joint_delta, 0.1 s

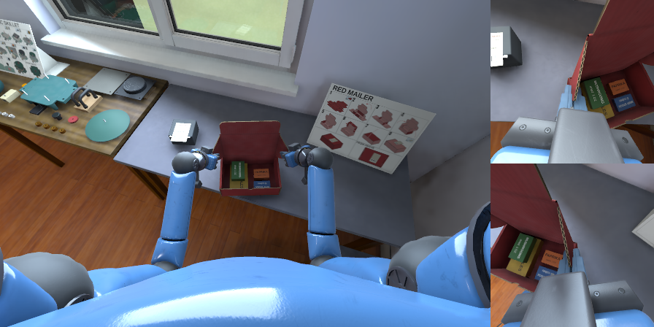R joints 5 -1 111 20 -74 -30, 554 -183 163, 59 28 -75, 44 -90 1, 6. L joints -8 -1 110 12 -70 -18, 554 103 162, 59 -28 -75, -44 -90 -1, 6. Torso joints 717. Base. Head -2 59. Camera 98 -3 867, 51 -2 -86, -4 -100 0

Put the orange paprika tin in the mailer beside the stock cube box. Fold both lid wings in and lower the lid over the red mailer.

R454448524428600603495 L447459514403583627494 B500500500
